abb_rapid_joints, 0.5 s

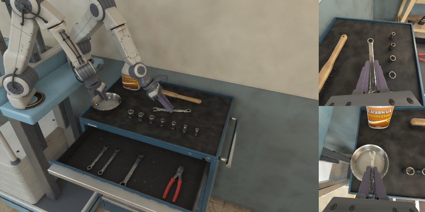R joints -23 17 142 65 30 56, 506 33 1047, -8 46 -88, 100 -2 -10, 9. L joints -16 40 110 75 -18 131, 825 106 1022, 60 14 -78, 25 -97 2, 14. Torso joints 818. Camera 1114 -755 1742, -30 73 -61, 93 38 0
T_ROB_R: MoveAbsJ [-23.4,16.9,142.2,65.2,29.9,55.7], vmax, fine, tool0;
T_ROB_R: g_MoveTo 9.2;
T_ROB_L: MoveAbsJ [-15.8,39.8,110.3,75.0,-18.1,130.7], vmax, fine, tool0;
T_ROB_L: g_MoveTo 13.7;
Set_torso [817.8];

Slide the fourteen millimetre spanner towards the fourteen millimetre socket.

T_ROB_R: MoveAbsJ [-19.9,16.3,142.2,63.1,32.5,54.2], vmax, fine, tool0;
T_ROB_R: g_MoveTo 0.0;
T_ROB_L: MoveAbsJ [-16.0,38.2,110.8,74.7,-16.5,128.5], vmax, fine, tool0;
T_ROB_L: g_MoveTo 0.0;
